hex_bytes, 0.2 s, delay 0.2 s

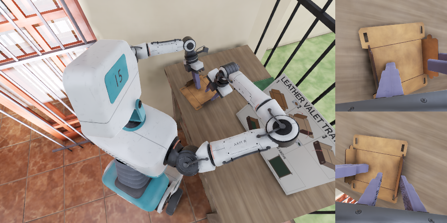R 168 835 562, -13 96 23, 50 27 -82, 45. L 113 881 651, 22 91 -34, 47 -40 -78, 0. Base. Camera 896, -6 87 49, 100 7 0

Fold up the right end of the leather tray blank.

7F9768876800800800A7E800800800800800800FFF800800800
